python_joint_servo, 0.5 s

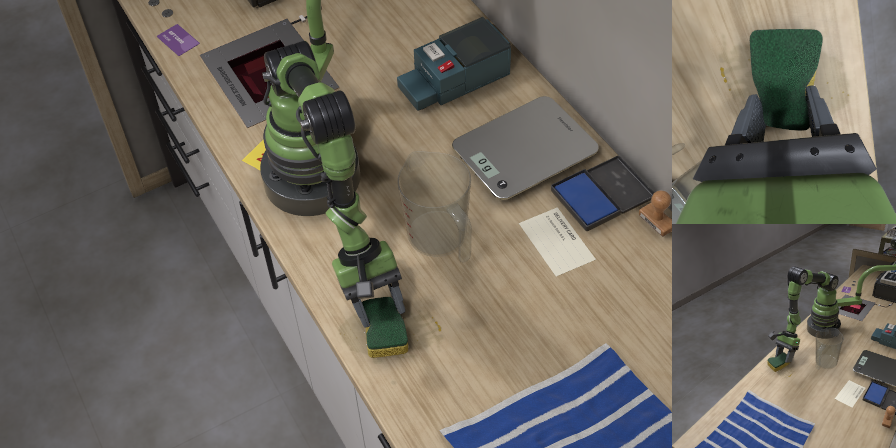R joints 54 59 122 161 36 2, 212 -262 28, 35 -33 -88, -80 -59 -9, 51. Camera 606 -1211 1542, -27 57 -78, 95 31 -10
arm.servo_j([0.937, 1.038, 2.136, 2.818, 0.621, 0.027])
arm.gripper.move(0.051)

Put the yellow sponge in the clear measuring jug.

arm.servo_j([0.857, 1.047, 2.072, 2.812, 0.558, 0.068])
arm.gripper.move(0.049)
